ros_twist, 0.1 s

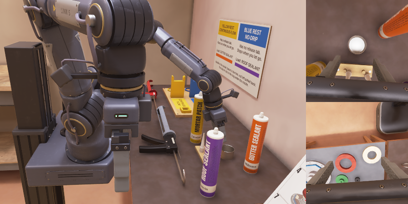R 183 -568 316, 0 0 -100, 0 100 0, 110. L 552 -96 103, 30 0 -95, 1 -100 1, 74. Base. Camera 189 -927 559, 11 93 -36, 99 -10 4

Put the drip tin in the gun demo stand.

right_twist: {linear: {x: 0.000, y: 0.000, z: 0.000}, angular: {x: 0.00, y: 0.00, z: 0.00}}
right_gripper: {position: 0.110}
left_twist: {linear: {x: 0.051, y: -0.002, z: -0.061}, angular: {x: 0.02, y: -0.10, z: -0.02}}
left_gripper: {position: 0.074}
cmd_vel: {linear: {x: 0.000, y: 0.000}, angular: {z: 0.00}}
